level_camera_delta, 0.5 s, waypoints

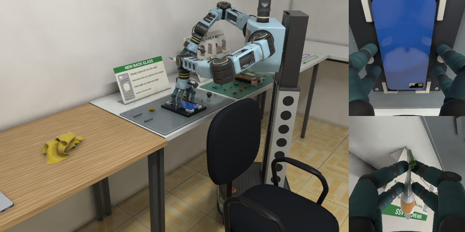R 55 533 1877, -46 88 -10, 29 4 -96, 0, tips 18 -4 129, 19 9 129, -19 13 129, -19 -11 130. L 47 649 1551, -1 100 1, -70 0 -71, 80, tips 18 48 131, 19 -48 131, -19 -48 131, -19 48 131. Base. Camera 685, 0 43 90, 100 0 0

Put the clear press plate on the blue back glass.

R500500500t500509495i501483491m501482491r501518491 L533452532499500499489t500494500i500505500m500505500r500495500 B500500500
